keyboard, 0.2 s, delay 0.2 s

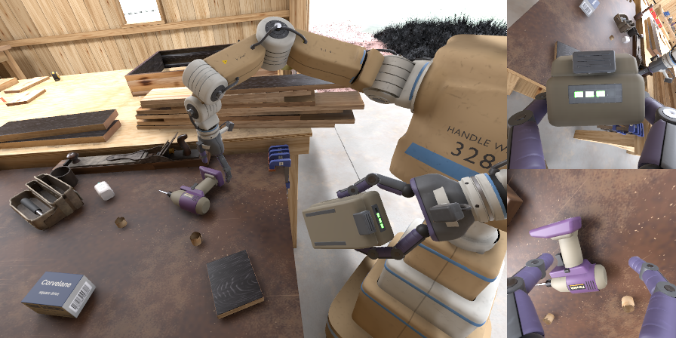R -165 468 607, -8 98 18, 69 19 -70, 95, tips 0 -56 146, 0 56 147. L 137 339 267, -81 52 25, -21 -67 71, 72, tips 0 49 146, 0 -40 146. Camera 596, -6 62 78, 100 10 0

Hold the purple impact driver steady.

R> a8 f3 w8 i2 q2 L> r6 s8 i9 q6 l1 x15
